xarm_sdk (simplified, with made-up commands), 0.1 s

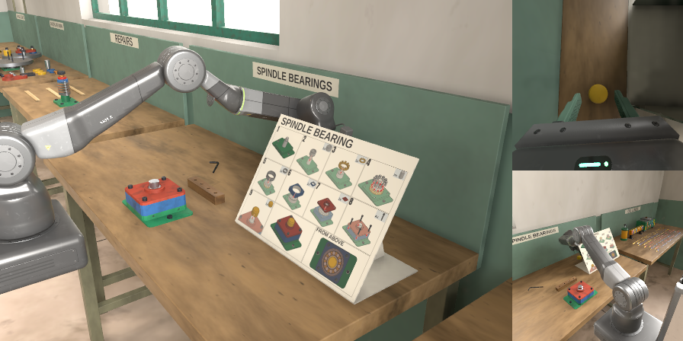R 792 -290 61, 5 -39 -92, -99 -12 0, 62. Base. Camera -35 -1132 576, 52 77 -37, 83 -56 -2
arm.set_servo_cartesian([791.9, -289.8, 61.1, 179.9, -22.9, -82.9])
arm.set_gripper_position(478)
base.move(0.0, 0.0, 0.0)

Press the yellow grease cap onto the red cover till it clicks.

arm.set_servo_cartesian([792.2, -291.1, 56.1, 179.9, -22.9, -82.9])
base.move(0.0, -0.1, 0.0)
